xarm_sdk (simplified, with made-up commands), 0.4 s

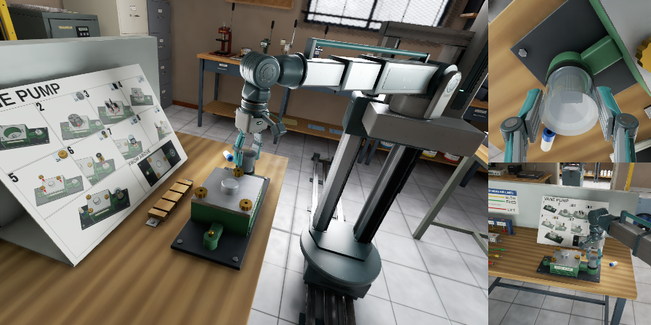R 512 -500 86, -1 0 -100, 83 -56 -1, 51. Base. Camera 1087 -390 411, -85 -17 -51, -26 96 12
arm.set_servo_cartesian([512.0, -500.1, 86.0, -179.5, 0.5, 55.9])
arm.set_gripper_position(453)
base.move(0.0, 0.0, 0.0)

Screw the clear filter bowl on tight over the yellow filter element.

arm.set_servo_cartesian([512.1, -500.0, 85.9, -180.1, 0.5, -5.9])
arm.set_gripper_position(425)
base.move(0.2, 0.0, 0.0)
